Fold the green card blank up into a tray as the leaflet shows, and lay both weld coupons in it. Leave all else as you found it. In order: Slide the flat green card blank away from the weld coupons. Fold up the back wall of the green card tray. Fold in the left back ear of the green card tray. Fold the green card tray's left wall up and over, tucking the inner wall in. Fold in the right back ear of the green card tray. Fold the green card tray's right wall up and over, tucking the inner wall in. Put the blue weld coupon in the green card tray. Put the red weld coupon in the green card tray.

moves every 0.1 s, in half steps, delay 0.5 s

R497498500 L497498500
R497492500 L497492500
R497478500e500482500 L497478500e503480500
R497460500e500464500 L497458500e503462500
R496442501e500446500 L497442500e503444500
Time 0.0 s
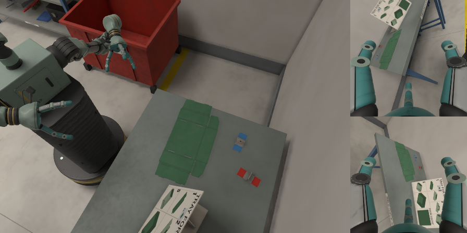C560 R392677355588541525540462417143t500418647i571541647m429541647e312685286 L421717452523536410403519483142t500582647i571459647m429459647e375753528

R496436501e500442500 L497436500e506440500
R496436501e501442502 L497436500e507440502
R497444500e500448500 L497444500e500446500
R497462500e499462498 L498460501e490458498
hold
R497494500
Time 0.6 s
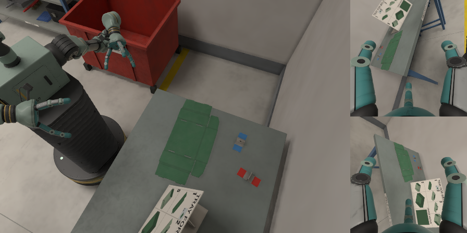C560 R392671355588541525541463417143t500418647i571541647m429541647e312679286 L421712452523536410403519483142t500582647i571459647m429459647e375748528

hold
hold
L497496500
hold
hold
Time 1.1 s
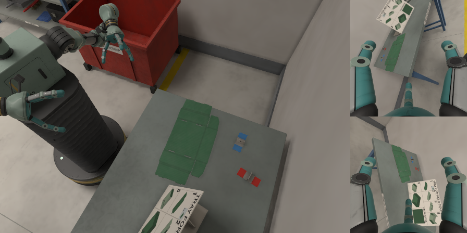C560 R392661355588541524541463417143t500418647i571541647m429541647e312669286 L421702452523536410403519483142t500582647i571459647m429459647e375738528

L497498497498500501500
L498498494498502504500
L501498489497502508500e518506490
L501498483496504511500e529508485
L503500476495504515500e537512479
L502500469493506519500e543512473
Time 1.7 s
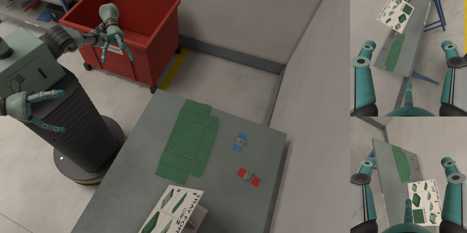C560 R392661355588541525541463417143t500418647i571541647m429541647e312669286 L421702452523536410403519483142t500582647i571459647m429459647e375738528

L504500462494508524500e549512468
L503498458494510526500e558512463
L504496452495510531500e563508459
L502496448496512532500e569508454
L503492442500512534500e576502450
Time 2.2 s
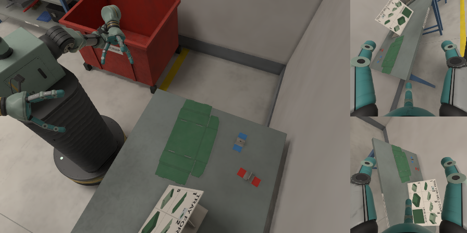C560 R392661355588541524541463417143t500418647i571541647m429541647e312669286 L422702449518535408402511485142t500582647i571459647m429459647e378739526

L500492439502514536500e581496446
L498490436506514537500e584490444
L496488434511512538500e585484443
L494486434516512537500e587476441
L494484434520510536500e587468441
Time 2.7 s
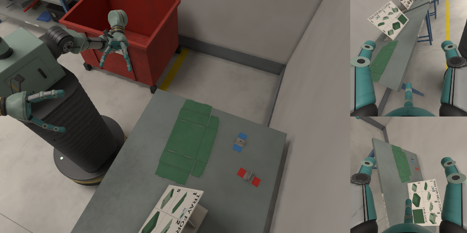C560 R392661355588541524541463417143t500418647i571541647m429541647e312669286 L423702439504533406401489492142t500582647i571459647m429459647e390742518

L492486436523508536500e584462441
L492484438529506533500e582454442
L491484444532502531500e578446443
L492484448535500528500e575440446
L492486454538494525500e569434451
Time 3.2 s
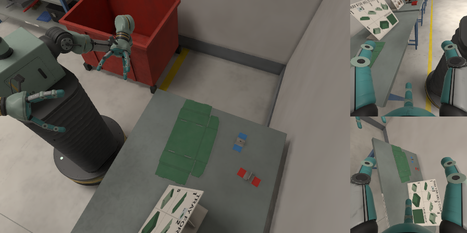C560 R392661355588541524540463417143t500418647i571541647m429541647e312669286 L422700425485538409407463500142t500582647i571459647m429459647e408739506

L494486460539490524500
L497486466542486522500
L501488470541482520500
L503488476540478516500e544424468
L506488482540474513500e539424477
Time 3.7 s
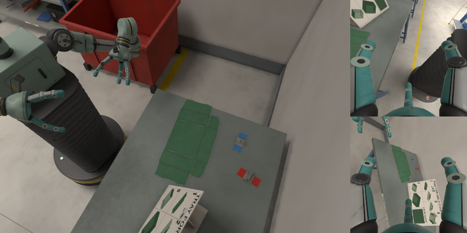C560 R392661355588541524540463417143t500418647i571541647m429541647e312669286 L421698413471552420419442492142t500582647i571459647m429459647e425729494

L508488488538472510500e532422483
L509490492536472508500e527428485
L512490495532470507500e521434485
L513490500531470505500e518440490
L513490502527470503500e513442494
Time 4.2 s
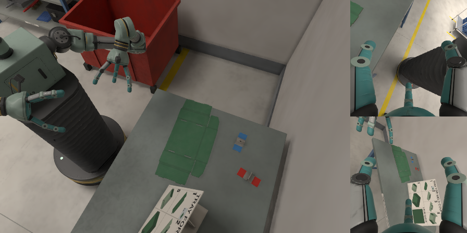C560 R392661355588541524540463417143t500418647i571541647m429541647e312669286 L422697406470570435431437464142t500582647i571459647m429459647e437714486

L512490505524472503500e510448497
L511490504520474501500e507454496
L510492505517478501500e506464498
L510492505514480501500e504470499
L507492505511484501500e503472500
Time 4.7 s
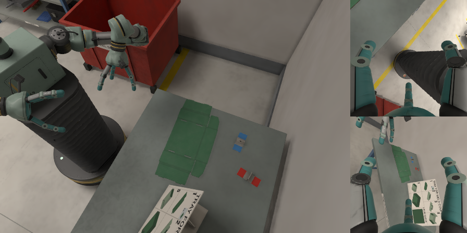C560 R392661355588541525541463417143t500418647i571541647m429541647e312669286 L425696405478583449446446435142t500582647i571459647m429459647e443698483

L504492505507488499500e502480499
L501494504504494499500
hold
L498498501
L497498500500500500500
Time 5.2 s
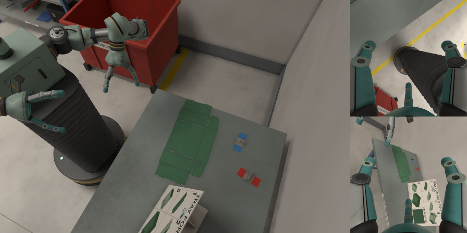C560 R392661355588541525541463417143t500418647i571541647m429541647e312669286 L428695406485589458460456420142t500582647i571459647m429459647e445689482

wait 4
L496496501
hold
hold
L496496501
hold
hold
hold
B503501502
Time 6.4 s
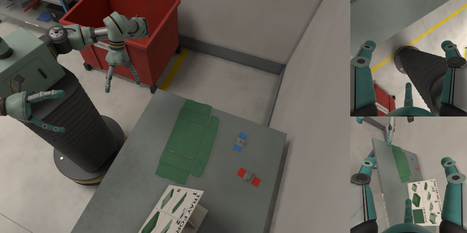C560 R392661355588541525541463417143t500418647i571541647m429541647e312669286 L428694407487591460463458417142t500582647i571459647m429459647e445686483

B510504508
B520509517
B530515526
B539519533
B546522539
B551525543
B554527545
L495496503 B554527546
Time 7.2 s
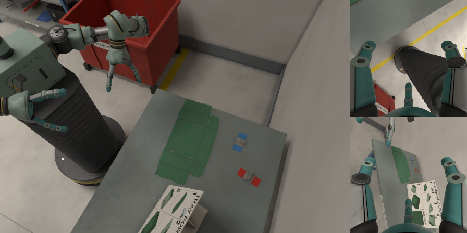C560 R396661356588540526542462417143t500418647i571541647m429541647e319669285 L431693408488591460465458416142t500582647i571459647m429459647e447686484

B553526545
B549524542
B544521537
B536517531
B527512523
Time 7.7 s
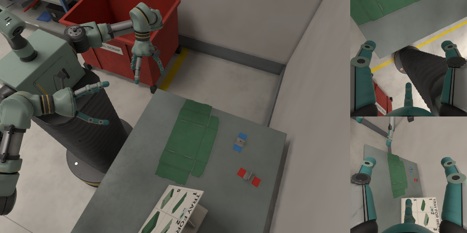C560 R431661363583541538553463424143t500418647i571541647m429541647e363669282 L458694419493591459477458412142t500582647i571459647m429459647e463686497

B516507514
hold
hold
hold
hold
